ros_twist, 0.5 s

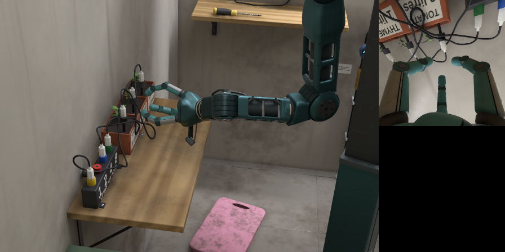R 460 148 161, 98 18 -8, -7 72 69, 46, tips 0 -31 152, 28 16 152, -27 16 152. Base. Camera -303 1299 955, 41 -74 -53, -87 -49 2

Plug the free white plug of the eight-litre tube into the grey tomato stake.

twist: {linear: {x: -0.096, y: -0.049, z: 0.105}, angular: {x: -0.09, y: 0.50, z: 0.00}}
gripper: {position: 0.045}
thumb: {thumb_x: 0.000, thumb_y: 0.000, thumb_z: 0.000}
index: {index_x: 0.000, index_y: 0.000, index_z: 0.000}
middle: {middle_x: 0.000, middle_y: 0.000, middle_z: 0.000}
cmd_vel: {linear: {x: 0.000, y: 0.000}, angular: {z: 0.000}}
